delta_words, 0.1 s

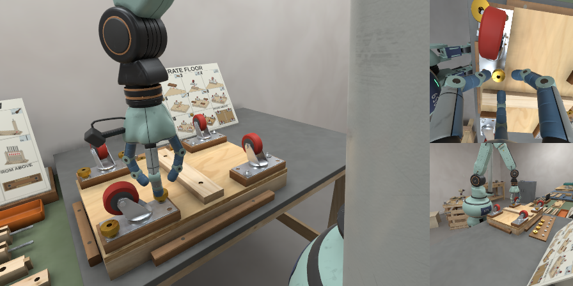R -120 236 392, 0 100 0, -22 0 98, 42, tips 0 -29 146, 25 15 146, -25 15 146. Base. Camera 352, -2 39 92, 100 5 0

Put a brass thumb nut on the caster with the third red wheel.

R left 15 up 16 away 35 ccw 8 close 1t500500500i500500500m500501500 B500500500
